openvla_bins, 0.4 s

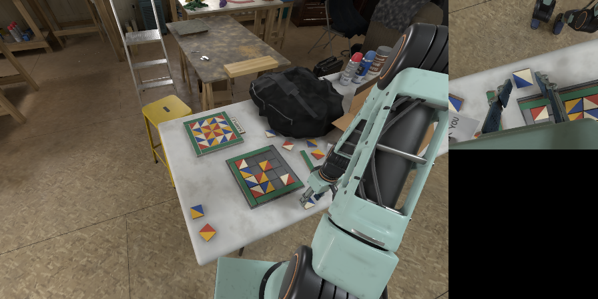R 351 201 811, 0 64 77, -93 29 -24, 61. Base. Camera 798, 0 -64 -77

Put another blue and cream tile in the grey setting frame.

128 133 139 128 128 128 113 128 128 128
